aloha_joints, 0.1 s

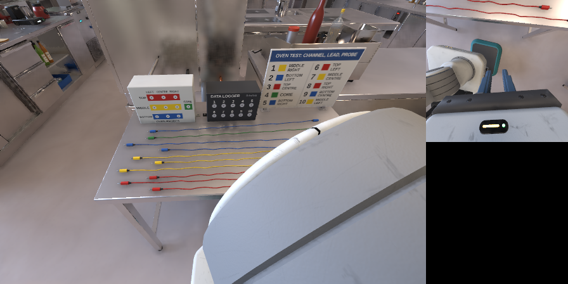R joints 64 -21 127 7 77 -83, 190 -211 227, 8 9 -99, 30 -95 -6, 24. Torso joints 438. Base. Head 3 46. Camera 4 155 591, 70 4 -72, 5 -100 0
[1.123, -0.373, 2.222, 0.117, 1.336, -1.450, 0.21, 0.438, 0.000, 0.000, 0.000, 0.053, 0.798]

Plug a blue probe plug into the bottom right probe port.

[1.040, -0.398, 2.253, 0.146, 1.336, -1.414, 0.21, 0.438, 0.000, 0.000, 0.000, 0.053, 0.798]
